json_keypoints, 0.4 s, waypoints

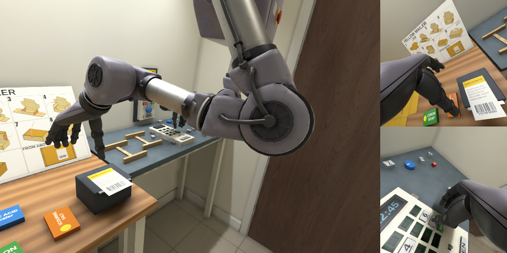R 345 -374 57, 0 0 -100, -19 -98 0, 28, tips 18 26 125, 22 69 126, 5 69 126, -11 40 66, -27 38 59. L 261 300 188, 0 0 -100, -100 0 0, 96, tips 15 12 123, 26 -105 124, 5 -106 125, -16 -106 122, -40 -102 103. Base. Camera -161 618 443, 38 -87 -32, -89 -43 13
{"right": {"points": [345.0, -374.2, 176.7, 349.8, -350.6, 56.7, 340.5, -398.0, 56.7], "thumb": [17.7, 25.7, 125.1], "index": [22.4, 69.1, 125.8], "middle": [5.0, 68.8, 125.5], "ring": [-11.3, 40.1, 65.7], "little": [-27.0, 37.5, 59.4]}, "left": {"points": [260.4, 299.9, 308.2, 202.5, 299.9, 188.1, 318.5, 299.9, 188.2], "thumb": [15.0, 12.0, 123.1], "index": [25.9, -105.4, 124.4], "middle": [5.0, -106.2, 125.3], "ring": [-16.1, -106.3, 121.7], "little": [-39.7, -102.0, 103.2]}, "base": [0.0, 0.0, 0.000]}

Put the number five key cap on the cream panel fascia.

{"right": {"points": [228.2, -457.8, 173.7, 227.8, -433.5, 53.7, 227.7, -482.3, 53.7], "thumb": [15.2, 25.1, 125.0], "index": [22.5, 68.9, 125.8], "middle": [5.0, 69.2, 125.4], "ring": [-11.4, 40.1, 65.8], "little": [-27.0, 37.5, 59.5]}, "left": {"points": [260.0, 299.8, 308.0, 202.0, 299.9, 188.0, 318.0, 299.9, 188.0]}}
